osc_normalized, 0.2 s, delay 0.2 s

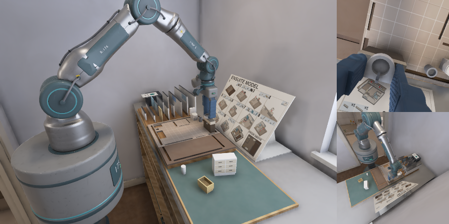R 598 249 122, 0 0 -100, -20 98 0, 38. Base. Camera 345 -673 562, 6 91 -41, 99 -9 -7

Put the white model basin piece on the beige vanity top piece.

[0.002, -0.001, -0.019, 0.000, 0.000, 0.000, 0.36, 0.000, 0.000, 0.000]
